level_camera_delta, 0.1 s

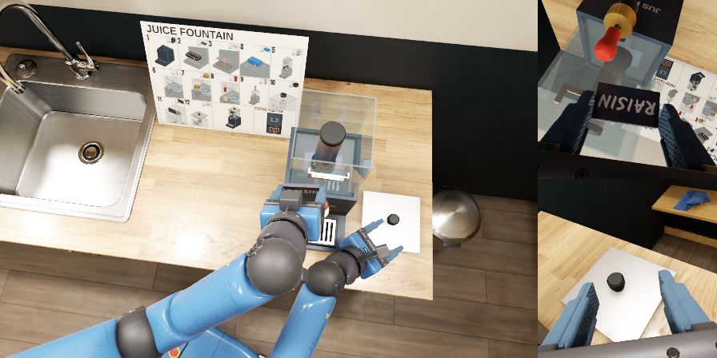R 260 875 142, 73 50 46, 53 0 -85, 64. L 45 660 189, 22 72 65, -97 19 11, 69. Base. Camera 992, -2 95 32, 100 2 0

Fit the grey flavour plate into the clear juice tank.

L535463503510502513490 B500500500
